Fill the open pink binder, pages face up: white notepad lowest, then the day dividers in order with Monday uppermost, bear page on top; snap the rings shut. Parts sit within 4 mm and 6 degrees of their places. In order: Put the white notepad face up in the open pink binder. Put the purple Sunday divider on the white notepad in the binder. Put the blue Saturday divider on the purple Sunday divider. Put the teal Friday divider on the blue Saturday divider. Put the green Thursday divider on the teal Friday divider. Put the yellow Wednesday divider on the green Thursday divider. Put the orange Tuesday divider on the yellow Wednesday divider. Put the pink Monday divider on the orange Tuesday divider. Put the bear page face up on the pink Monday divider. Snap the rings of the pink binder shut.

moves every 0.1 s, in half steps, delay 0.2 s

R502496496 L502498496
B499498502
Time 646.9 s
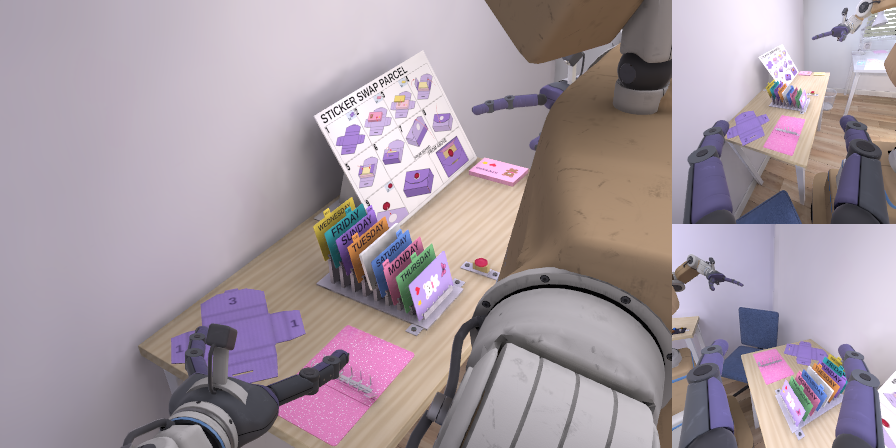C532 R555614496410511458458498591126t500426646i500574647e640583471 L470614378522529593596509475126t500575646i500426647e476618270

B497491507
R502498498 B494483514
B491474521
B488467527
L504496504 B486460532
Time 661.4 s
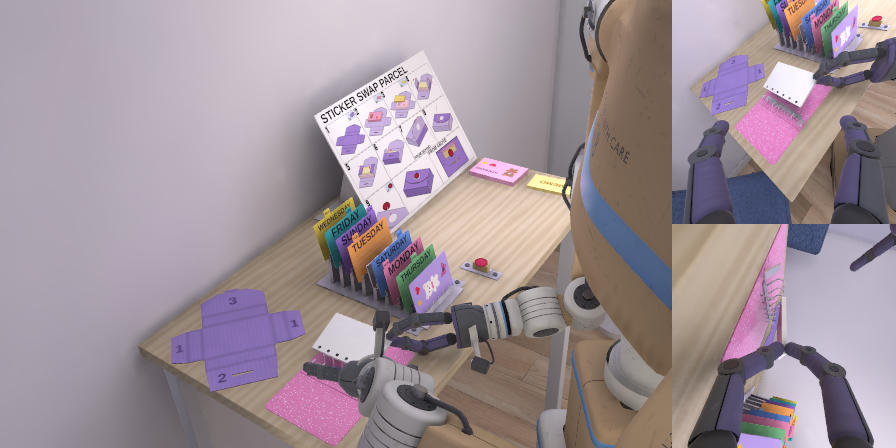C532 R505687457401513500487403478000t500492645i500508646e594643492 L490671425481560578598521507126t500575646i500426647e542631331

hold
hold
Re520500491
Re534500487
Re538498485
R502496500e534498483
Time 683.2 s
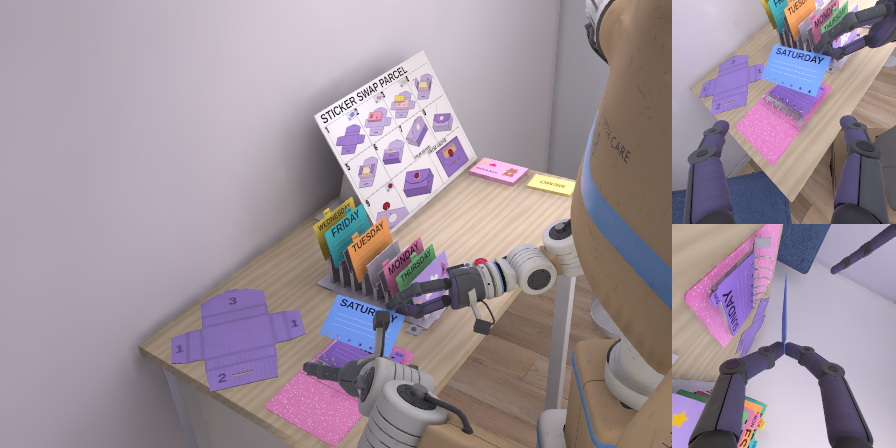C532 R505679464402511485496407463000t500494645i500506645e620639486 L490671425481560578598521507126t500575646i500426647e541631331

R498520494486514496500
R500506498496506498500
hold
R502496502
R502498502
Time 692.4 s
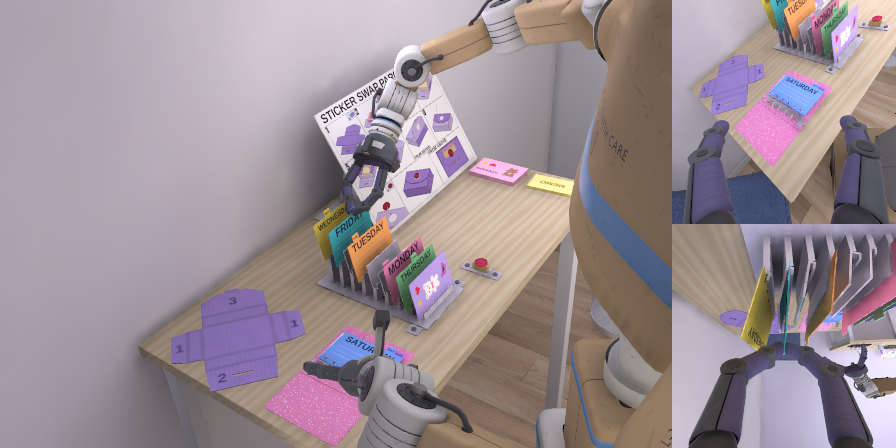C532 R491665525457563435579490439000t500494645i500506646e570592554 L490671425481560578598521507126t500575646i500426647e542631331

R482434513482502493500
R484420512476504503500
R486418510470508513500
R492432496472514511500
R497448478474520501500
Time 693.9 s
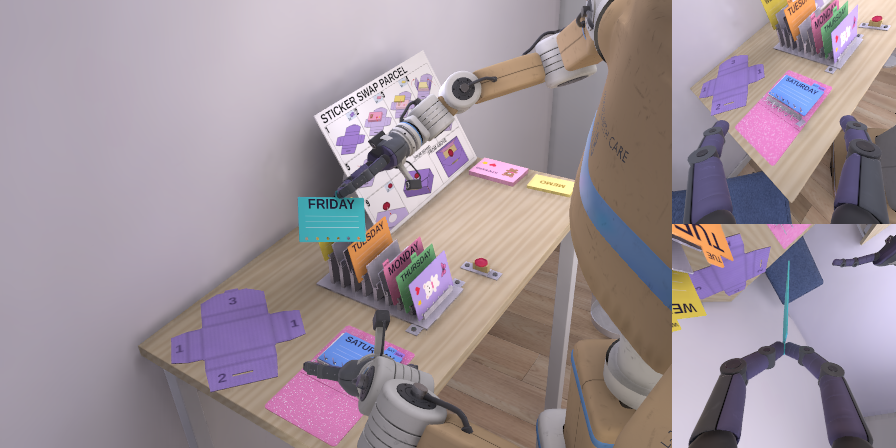C532 R488644501425523438541442430000t500494645i500506645e594610550 L490671425481560578598521507126t500575646i500426647e542631331

R520544417474528495500
R520546419474528495500
R520550421474528495500
R520552427476530495500
R520558435474530493500
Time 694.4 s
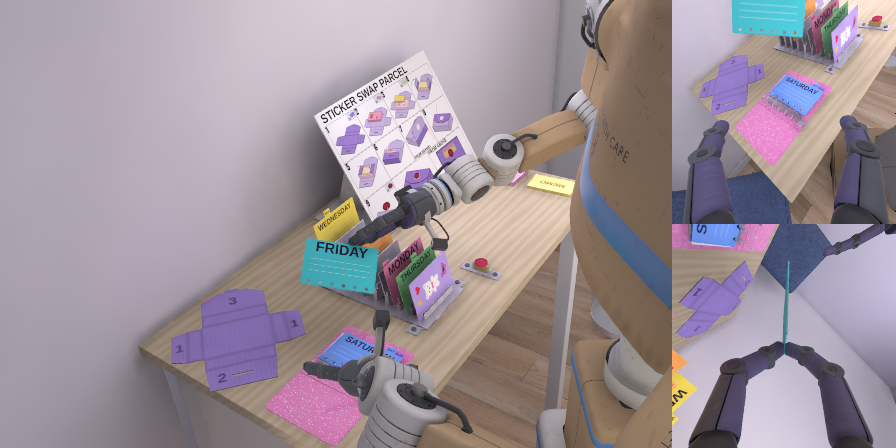C532 R492656481412514455519423439000t500494645i500506645e605629530 L490671425481560578598521507126t500575646i500426647e542631331

R518562445474530493500
R517564458474528495500
R517566468474528495500
R517564480476528493500
R516562486476530493500
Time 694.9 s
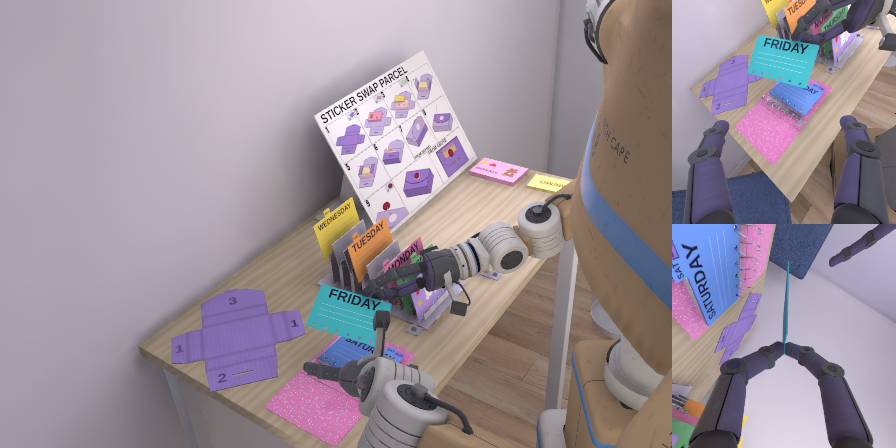C532 R496673467403511477500410457000t500494645i500506645e613640502 L490671425481560578598521507126t500575646i500426647e541631331

R514552492476528493500
R512540496478524495500
R508524500486514496500
hold
hold
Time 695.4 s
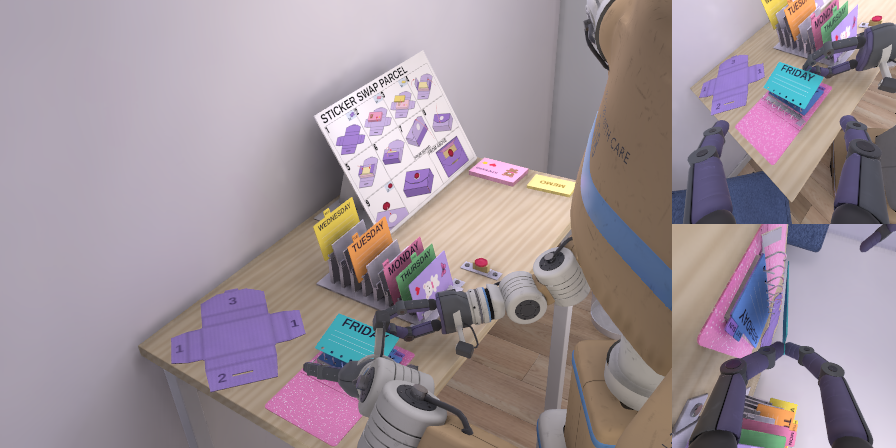C532 R500687464401514498487403479000t500494645i500506645e612641482 L490671425481560578598521507126t500575646i500426647e541631331

hold
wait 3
R502496504
hold
hold
hold
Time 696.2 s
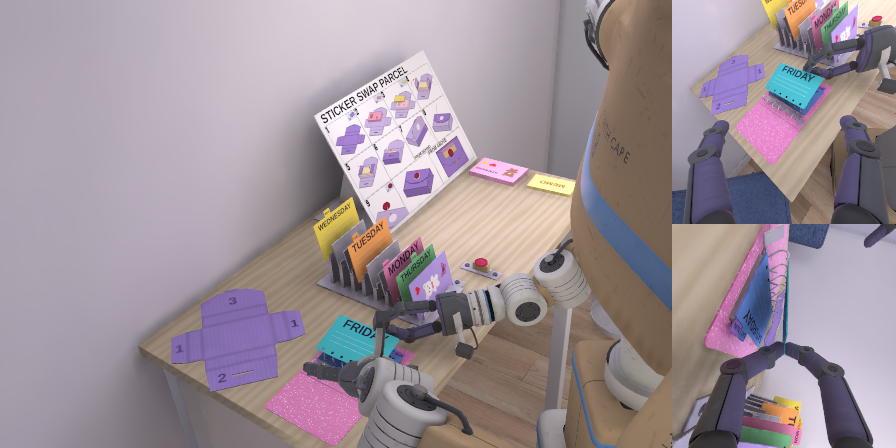C532 R500688465401514498486403479000t500494645i500506645e612641481 L490671425481560578598521507126t500575646i500426647e541631331

R502504498502502500500
R502508498506502498500
R502508498
R502506498504500498500
R500502500508500496500
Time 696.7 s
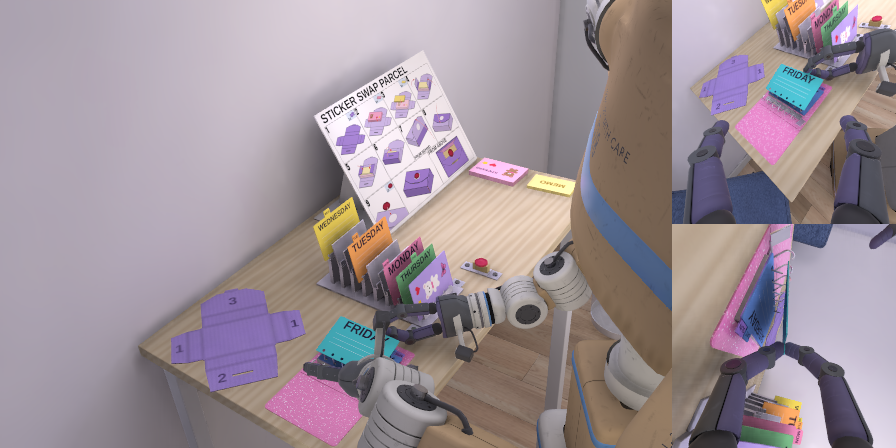C532 R500689465401515500485404477000t500494645i500506645e611641480 L490671425481560578598521507126t500575646i500426647e541631331

R500500498510500492500
R500500498508500492500
R500500498506500494500
R500498500504500498500
hold
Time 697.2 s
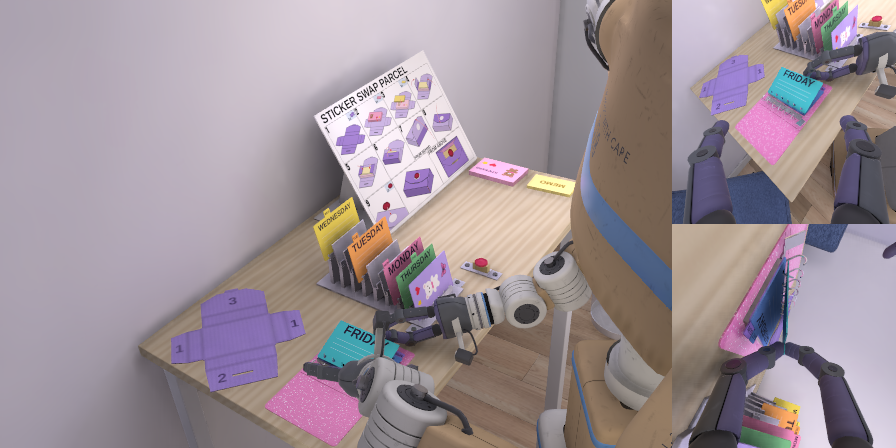C532 R500690464402521501480406471000t500494645i500506645e611641479 L490671425481560578598521507126t500575646i500426647e541631331

hold
R502496500500500498500t500510495i500484492
R502494500500500492500t500503499i500494498
R500496500499502482500t500499500i500501500
R502498500499502472500t500497500i500503500
R508500502499500466500
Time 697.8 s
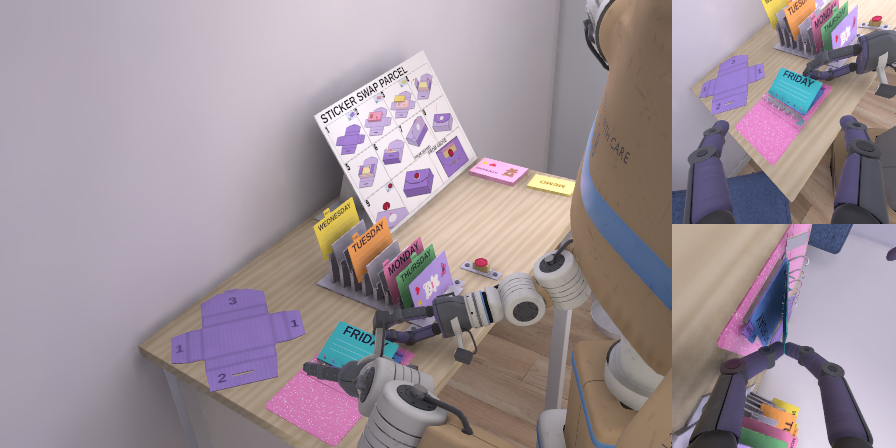C532 R499690464403524501477408470000t500493645i500506646e612641479 L490671425481560578598521507126t500575646i500426647e541631331

R514500506499500468500
R522490509499500474500
R530476509501498480500t500499500
R532468511506492490500i500501500
R532468513510486498500t500498501i500502501
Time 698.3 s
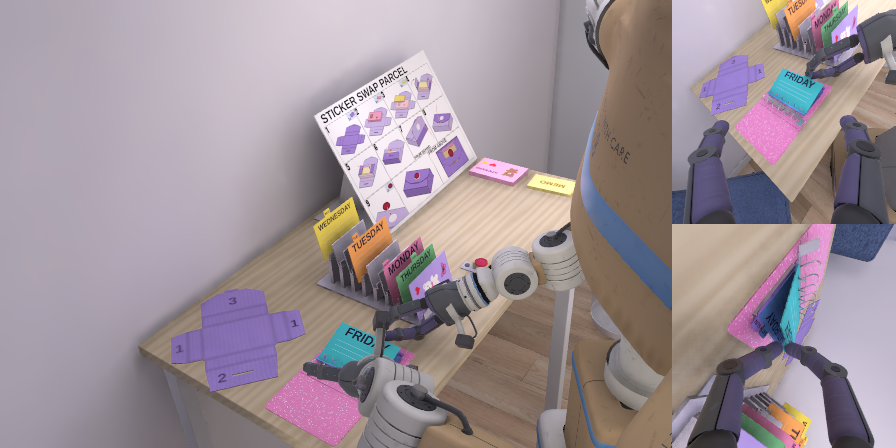C532 R502691465413548501453417470002t500491645i500509646e615640478 L490671425481560578598521507126t500575646i500426647e541631331

R528468515514478506500
R526466515518472507500
R526466517520468509500t500499500
R525468519520466509500
R523468521520468507500
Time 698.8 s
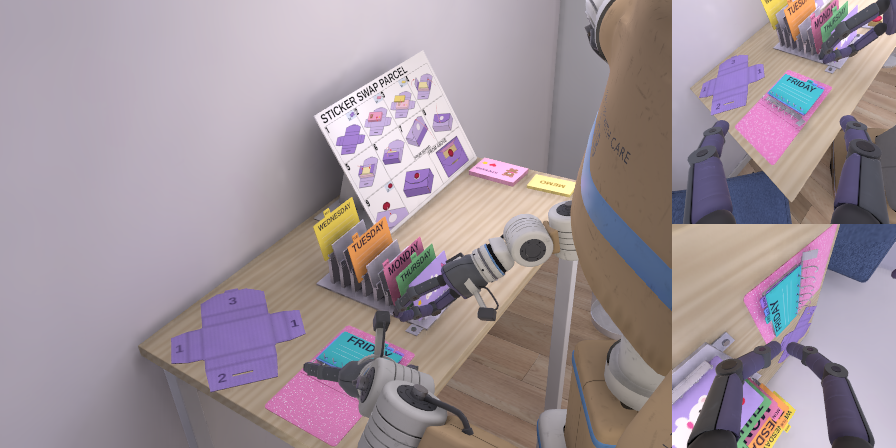C532 R510682468414551493457422455005t500489646i500511647e624637489 L490671425481560578598521507126t500575646i500426647e541631331

R521468521520468507500
R519470525520466509500
R517474528520466509500
R513476530520468507500
R511478532520468507500
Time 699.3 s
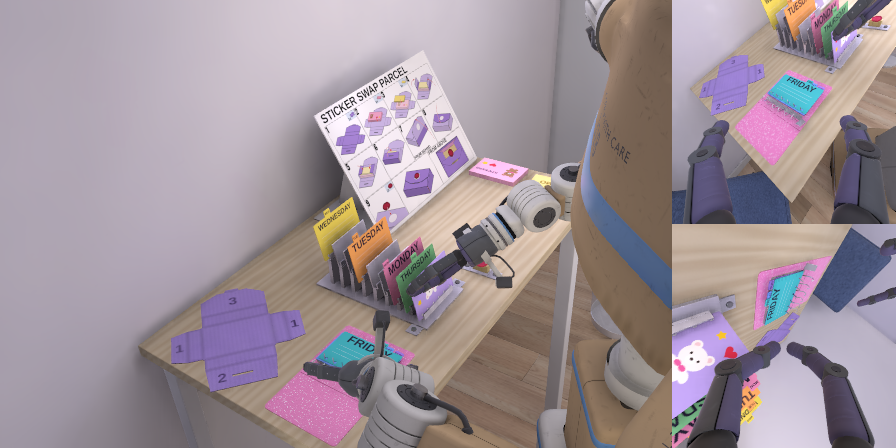C532 R515674474415547476481431431006t500488646i500511647e627631512 L490671425481560578598521507126t500575646i500426647e541631331

R509478536520468509500
R509482538520468507500
R507484538520468507500
R503486538520468507500
R503488538522466507500
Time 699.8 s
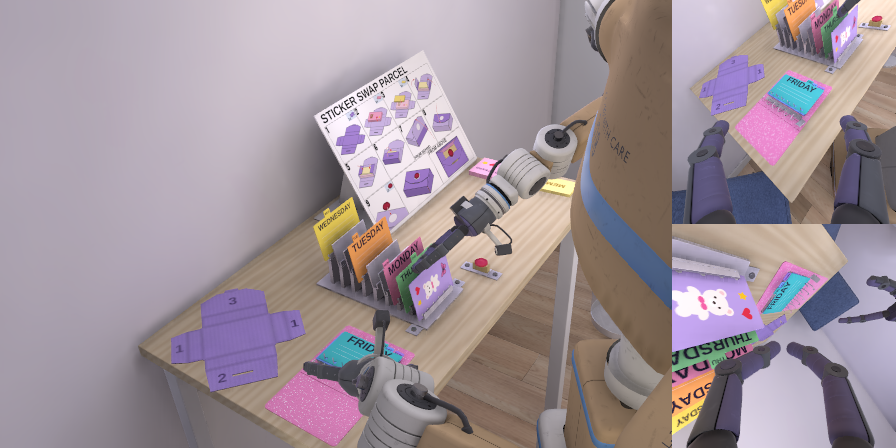C532 R518669483421547461508445417006t500488646i500511647e622620534 L490671425481560578598521507126t500575646i500426647e541631331

R503488536520468507500
R501490536520468509500
R501492534520468507500
R499492532520468507500
R499494530522466507500
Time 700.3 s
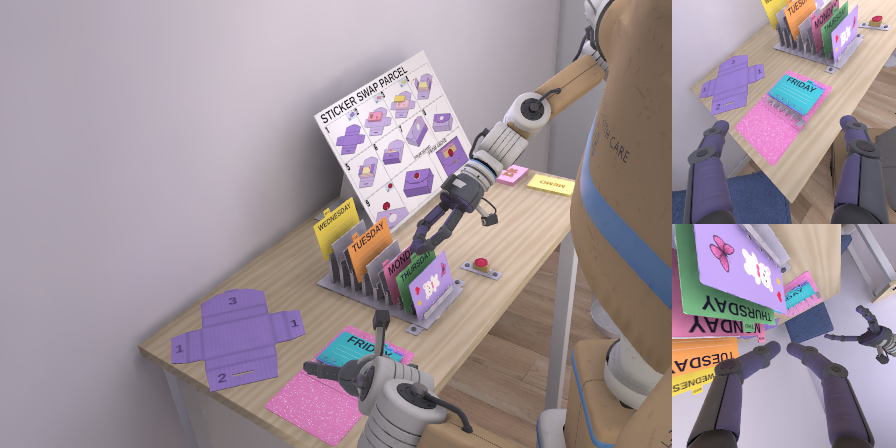C532 R519667493432551448538463415006t500488646i500511647e614606548 L490671425481560578598521507126t500575646i500426647e541631331

R499498526522468507500
R499500524520468507500
R499502520520468507500
R498506514520468507500
R498510506518474505500
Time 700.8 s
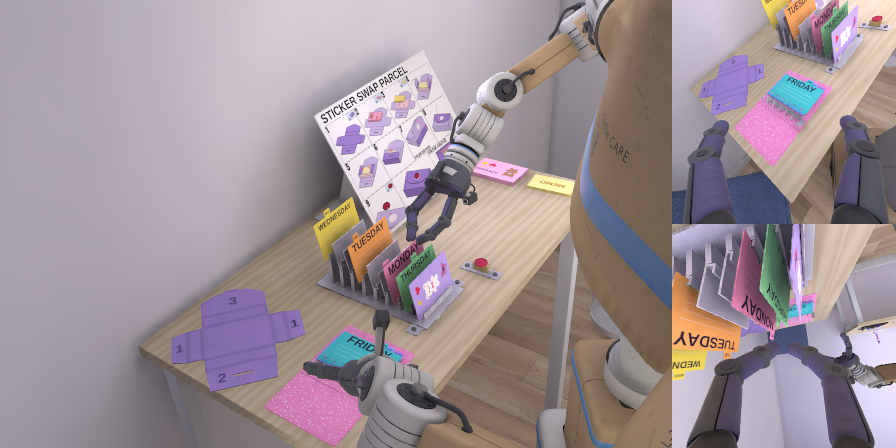C532 R518667501445557439564482425006t500488646i500511647e605598555 L490671425481560578598521507126t500575646i500426647e542631331

R498516498514482506500
R498522486516490514500
R499526478517496520500
R503522480510500514500
R506514486502502502500
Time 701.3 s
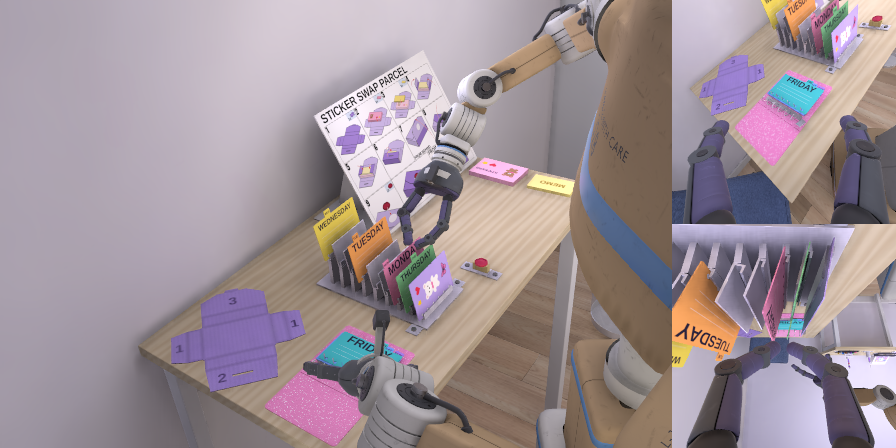C532 R517671502453563438579499439006t500488646i500511647e599600555 L490671425481560578598521507126t500575646i500426647e542631331

R508508488494500490500
R510502490490500484500
R508498494492500490500
hold
hold
